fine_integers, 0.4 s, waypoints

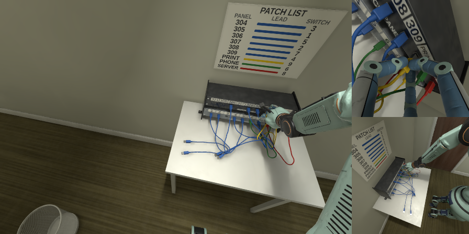R 610 -117 174, 76 -1 -66, 32 -86 39, 6, tips 0 -13 145, 5 2 142, -13 8 146. Base. Camera 47 226 758, 61 13 -78, 21 -98 0
60972,-11730,17429,25772,6927,11718,624,0,-1320,14537,495,199,14154,-1268,769,14584,0,0,0

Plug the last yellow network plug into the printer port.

61333,-11757,17280,25771,6932,11716,0,-100,-247,13932,441,142,14127,-194,-468,13784,16,-8,-1
